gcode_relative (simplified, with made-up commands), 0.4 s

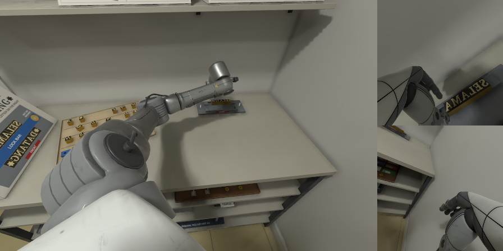R 468 -332 911, 0 0 -100, 91 42 0, 104, tips 9 -10 133, 25 112 135, 6 113 135, -11 113 131. L 719 574 859, 1 0 -100, -56 -83 0, 18, tips 15 -27 134, 16 -75 135, 7 -47 80, -11 -43 71. Base. Head 50 43. Camera 109 64 1373, 47 56 -68, 77 -64 0

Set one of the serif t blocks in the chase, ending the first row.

T1 G91 G1 X-0.2 Y-0.1 Z0.1
T2 G91 G1 X-91.4 Y31.2 Z12.0 A0.0 B0.0 C3.3 S17.7
